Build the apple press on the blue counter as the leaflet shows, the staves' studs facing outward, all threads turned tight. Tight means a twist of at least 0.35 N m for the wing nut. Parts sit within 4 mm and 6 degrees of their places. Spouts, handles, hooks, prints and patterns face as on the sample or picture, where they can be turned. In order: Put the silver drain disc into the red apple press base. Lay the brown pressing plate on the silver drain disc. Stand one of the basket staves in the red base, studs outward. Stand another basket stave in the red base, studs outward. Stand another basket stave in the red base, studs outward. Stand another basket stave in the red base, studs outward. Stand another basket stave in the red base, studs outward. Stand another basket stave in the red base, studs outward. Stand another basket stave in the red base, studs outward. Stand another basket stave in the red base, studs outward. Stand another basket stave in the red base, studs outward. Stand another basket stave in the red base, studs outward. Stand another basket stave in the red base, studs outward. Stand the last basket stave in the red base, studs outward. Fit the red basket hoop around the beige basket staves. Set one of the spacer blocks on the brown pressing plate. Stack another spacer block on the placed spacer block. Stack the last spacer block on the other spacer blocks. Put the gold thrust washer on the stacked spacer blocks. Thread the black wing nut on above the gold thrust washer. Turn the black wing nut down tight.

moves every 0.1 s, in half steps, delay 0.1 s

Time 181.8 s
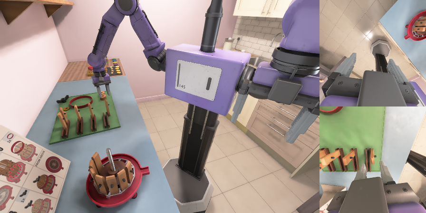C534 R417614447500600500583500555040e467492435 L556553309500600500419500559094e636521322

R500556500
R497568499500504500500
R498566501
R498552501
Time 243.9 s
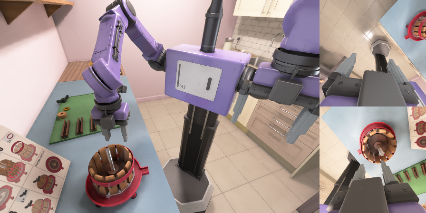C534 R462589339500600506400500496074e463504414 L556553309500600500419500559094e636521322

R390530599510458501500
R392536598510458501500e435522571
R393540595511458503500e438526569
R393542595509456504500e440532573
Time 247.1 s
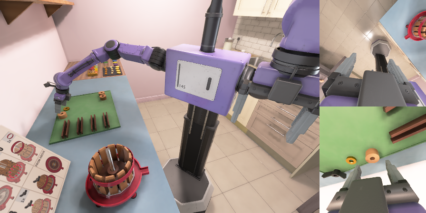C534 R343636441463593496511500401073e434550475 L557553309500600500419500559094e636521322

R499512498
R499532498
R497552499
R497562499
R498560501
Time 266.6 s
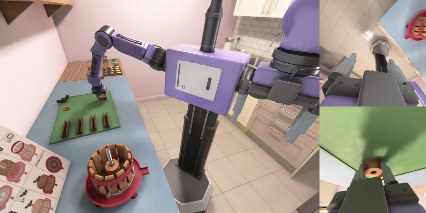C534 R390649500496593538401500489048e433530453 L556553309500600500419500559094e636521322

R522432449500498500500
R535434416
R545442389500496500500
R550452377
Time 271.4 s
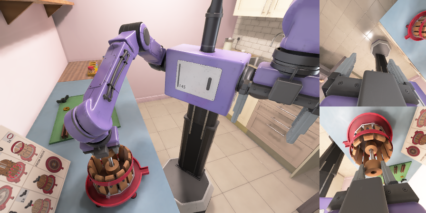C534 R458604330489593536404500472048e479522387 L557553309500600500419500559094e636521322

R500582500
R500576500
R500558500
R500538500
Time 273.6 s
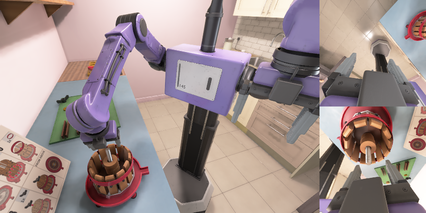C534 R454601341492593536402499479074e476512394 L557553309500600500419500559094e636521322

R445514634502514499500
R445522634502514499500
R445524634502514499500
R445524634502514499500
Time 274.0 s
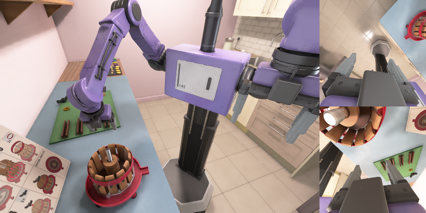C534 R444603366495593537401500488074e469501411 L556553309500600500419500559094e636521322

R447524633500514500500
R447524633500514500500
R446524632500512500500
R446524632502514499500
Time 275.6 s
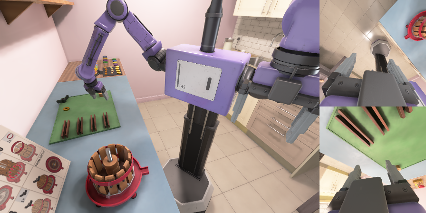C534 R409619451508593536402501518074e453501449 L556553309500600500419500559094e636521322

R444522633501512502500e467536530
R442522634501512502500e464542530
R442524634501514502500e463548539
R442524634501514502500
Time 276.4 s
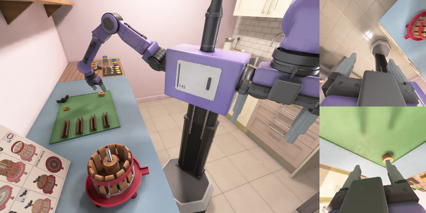C534 R390628497514593534406501534074e440520464 L556553309500600500419500559094e636521322

R456538601501510502500
R469544571501508502500
R482534538
hold
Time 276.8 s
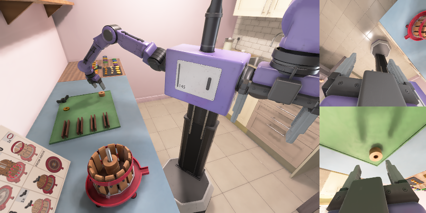C534 R384633512516593534408501539074e437530471 L556553309500600500419500559094e636521322

hold
R500498500501502502500
hold
hold
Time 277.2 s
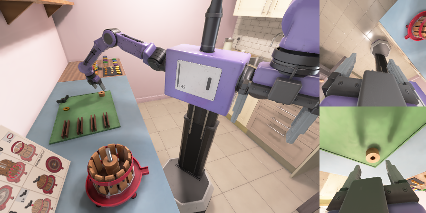C534 R382636514515593534408500540074e436533472 L556553309500600500419500559094e636521322

hold
R498522501
R497542499502498499500
R497562499
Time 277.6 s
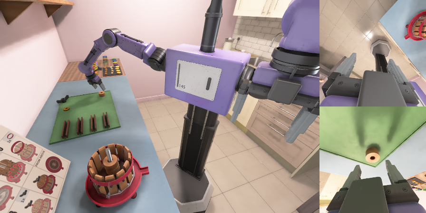C534 R382637514515593534409500541074e436535473 L556553309500600500419500559094e636521322

R496564500
R497556502
R498542501499500503491
R500524500
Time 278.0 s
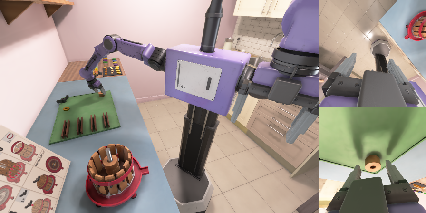C534 R382647514516592535408501540071e434543474 L556553309500600500419500559094e636521322

R502512499
R502504499500500500500
hold
hold
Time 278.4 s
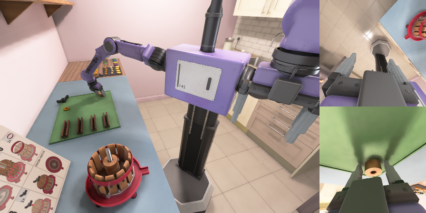C534 R382649514515593534408500540065e434544475 L557553309500600500419500559094e636521322

R498500501500500500460
R500500500500500500460
R500500500500500500460
R500500500500500500490
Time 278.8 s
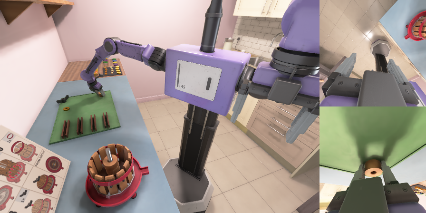C534 R382650514515593535408500540048e434545475 L556553309500600500419500559094e636521322

R500500500500500500490
R500500500500500500490
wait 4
R504474491500502500500
R511450478500504500500
R522432446500508500500
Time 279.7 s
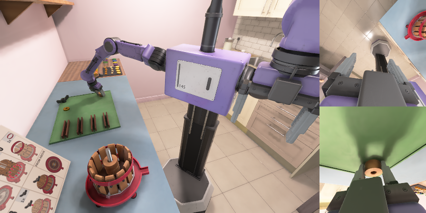C534 R382648514515593534409500540048e434541473 L556553309500600500419500559094e636521322

R538434417500510500500
R548444390499514498500
R553452378501514497500
R555460373499514498500e520426434
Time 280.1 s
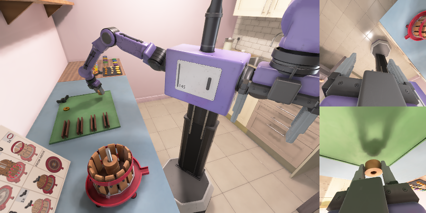C534 R388638500517593534411499546048e436526463 L557553309500600500419500559094e636521322

R554462371499514498500
R554462371499514498500
R555462370499514498500
R555462370499514498500
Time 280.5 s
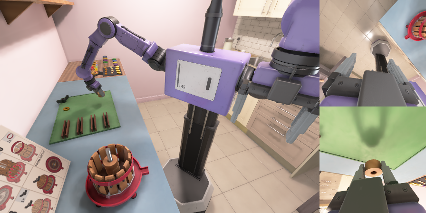C534 R396631479519593532415500552048e440515451 L556553309500600500419500559094e636521322

R555462370499514498500
R554462371499514498500
R554462371499514498500
R554462371499514498500
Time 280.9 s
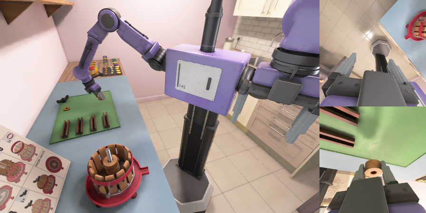C534 R405625458522593530419500559048e447508440 L556553309500600500419500559094e636521322

R554462371499514498500
R554462371499514498500
R553462369499514498500
R554462368499514498500e542478456
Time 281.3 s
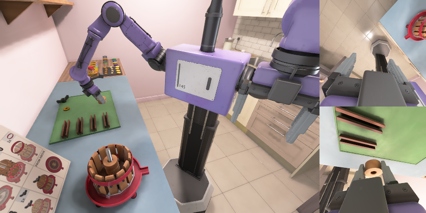C534 R413619440524593529423500564048e452503433 L556553309500600500419500559094e636521322

R554462368499514498500e540482457
R555462370499514498500e539486460
R554462371499514498500e540490457
R553462369499514498500e538494458
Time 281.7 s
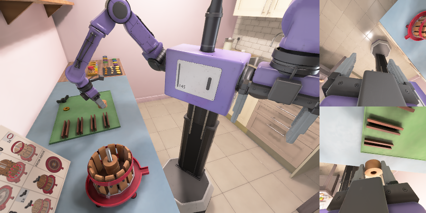C534 R421613419526593527429500570048e459500425 L556553309500600500419500559094e636521322

R554462368499514498500e535496457
R554462368500514500500
R555462370499514498500
R553462369499514498500
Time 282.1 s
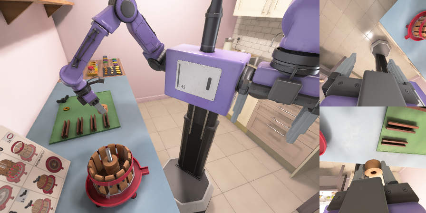C534 R431606395528593524436499576048e468499416 L556553309500600500419500559094e636521322

R553462369499514498500
R553462369499514498500
R554462371500514500500
R554462371499514498500
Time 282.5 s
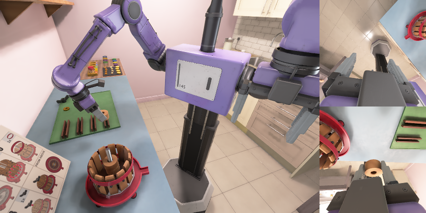C534 R440600374530593522442500581048e472501409 L556553309500600500419500559094e636521322

R554462371500514500500
R554462371499514498500
R554464371499514498500
R554468371497514499500
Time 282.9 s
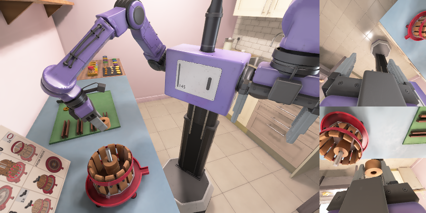C534 R448593352532593520449499586048e475506401 L557553309500600500419500559094e636521322

R549478376498514501500
R540504404498510501500
R526526437
R511532471499504498500
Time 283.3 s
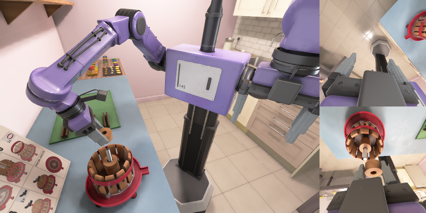C534 R456591333533593518455499589048e476514393 L557553309500600500419500559094e636521322

hold
hold
hold
hold
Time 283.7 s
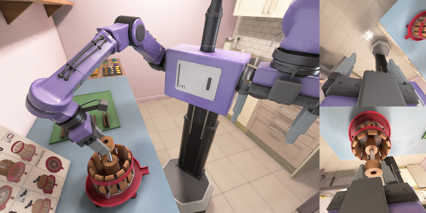C534 R457594331534593517456500590048e475516392 L556553309500600500419500559094e636521322

hold
R500506500
R500512500
R498518501
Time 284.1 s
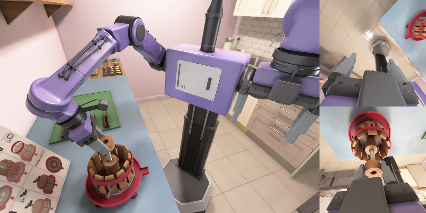C534 R457594331534593517456500590048e475516392 L557553309500600500419500559094e636521322

R500524500
R500540500
R500558500499500503500
R500572500
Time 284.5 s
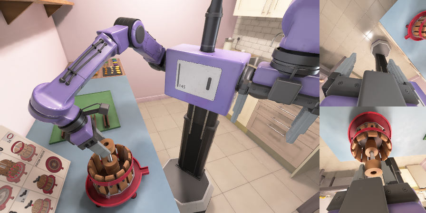C534 R457599331534593517456500590048e474518391 L557553309500600500419500559094e636521322

R498572501
R500558500
R498536501
R500516500
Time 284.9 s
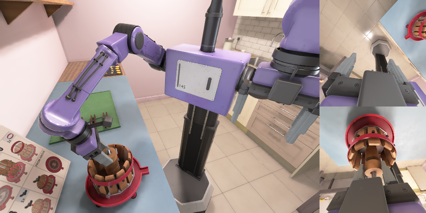C534 R457610331533593517456500590048e474523389 L556553309500600500419500559094e636521322

hold
R501502502500500500500
hold
hold
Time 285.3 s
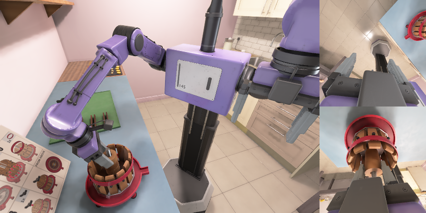C534 R457611331533593516456500590048e474523388 L557553309500600500419500559094e636521322

hold
R500502500500500500510
hold
hold
hold
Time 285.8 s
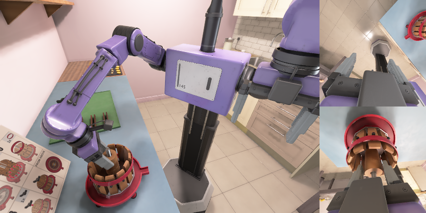C534 R457612331534593516456500590058e474523388 L556553309500600500419500559094e636521322

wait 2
R500472500
R496444505497502504500e517464513
R481414520495506507500
R464406541495508512506
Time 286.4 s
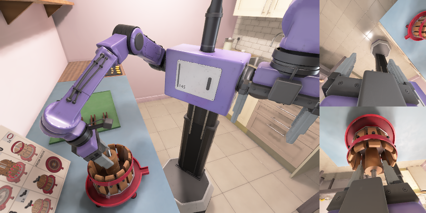C534 R457607331533593515456500590058e476518390 L556553309500600500419500559094e636521322

R442422565494510515500
R423450583494510515500
R411484594494512515500
R405506600494512515500
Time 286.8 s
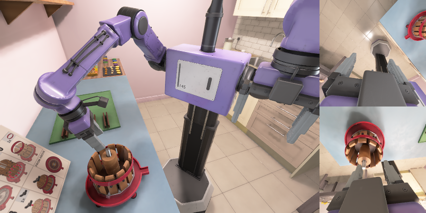C534 R447595341526596510462500592064e476507400 L557553309500600500419500559094e636521322

R406522601495510516500
R406528601495510516500e487478535
R407532600495510516500
R407532600495510516500
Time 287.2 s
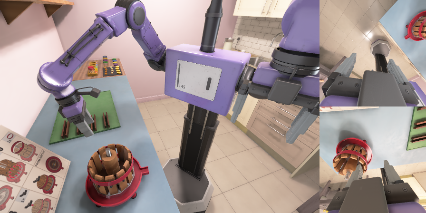C534 R431598358518598505468501595064e474502406 L556553309500600500419500559094e636521322

R407532600495510516500
R407532600496510518500
R407532600496512518500
R407534600496512518500
